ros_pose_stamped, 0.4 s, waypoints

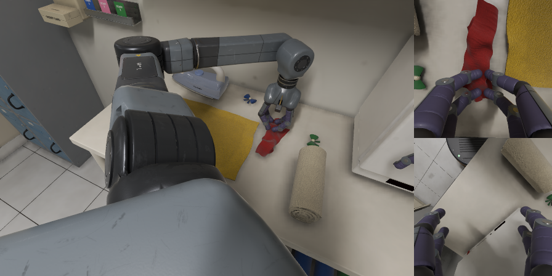R 608 105 198, 0 0 -100, 0 100 0, 151, tips 22 -87 176, 22 87 176, -22 87 176, -22 -87 176. L 496 535 31, -1 0 -100, -73 68 0, 3, tips 22 12 176, 22 -11 176, -22 -12 176, -22 11 176. Head 71 49. Camera 75 75 602, 21 62 -75, 95 -32 0
right_pose: {position: {x: 0.6080, y: 0.1054, z: 0.1975}, orientation: {x: 0.000, y: -1.000, z: 0.000, w: 0.000}}
right_gripper: {position: 0.1513}
right_thumb: {thumb_x: 0.0221, thumb_y: -0.0874, thumb_z: 0.1760}
right_index: {index_x: 0.0221, index_y: 0.0872, index_z: 0.1761}
right_middle: {middle_x: -0.0221, middle_y: 0.0872, middle_z: 0.1761}
right_ring: {ring_x: -0.0221, ring_y: -0.0872, ring_z: 0.1761}
left_pose: {position: {x: 0.4955, y: 0.5347, z: 0.0309}, orientation: {x: 0.397, y: -0.918, z: -0.001, w: 0.003}}
left_gripper: {position: 0.0034}
left_thumb: {thumb_x: 0.0222, thumb_y: 0.0115, thumb_z: 0.1760}
left_index: {index_x: 0.0221, index_y: -0.0110, index_z: 0.1758}
left_middle: {middle_x: -0.0221, middle_y: -0.0117, middle_z: 0.1757}
left_ring: {ring_x: -0.0221, ring_y: 0.0110, ring_z: 0.1758}
head: {pan: 1.244, tilt: 0.853}

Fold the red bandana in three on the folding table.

right_pose: {position: {x: 0.6080, y: 0.1050, z: 0.1976}, orientation: {x: 0.000, y: -1.000, z: 0.000, w: 0.000}}
left_pose: {position: {x: 0.4959, y: 0.5358, z: 0.0153}, orientation: {x: 0.397, y: -0.918, z: 0.000, w: 0.001}}
left_gripper: {position: 0.0036}
left_index: {index_x: 0.0221, index_y: -0.0114, index_z: 0.1759}
left_middle: {middle_x: -0.0221, middle_y: -0.0118, middle_z: 0.1757}
left_ring: {ring_x: -0.0221, ring_y: 0.0114, ring_z: 0.1760}
